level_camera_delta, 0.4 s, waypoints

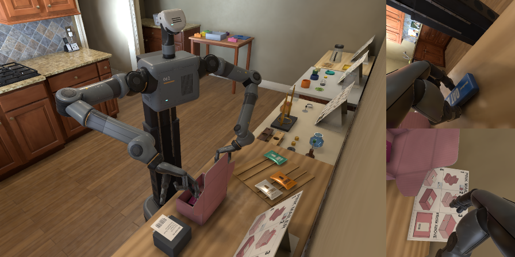R -59 671 601, 16 77 -62, 97 0 26, 96, tips 17 -13 122, 29 106 123, 6 107 125, -13 40 67. L 145 952 1091, -22 88 -42, 95 9 -30, 15, tips 16 -27 124, 26 -73 126, 6 -43 75, -13 -41 67. Base. Camera 971, -1 54 84, 100 2 0

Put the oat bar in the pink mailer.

R501500500t500500500i500500500m500500500r500500500 L503500500499500499486t502487496i499516495m500500497r500500496 B500500500
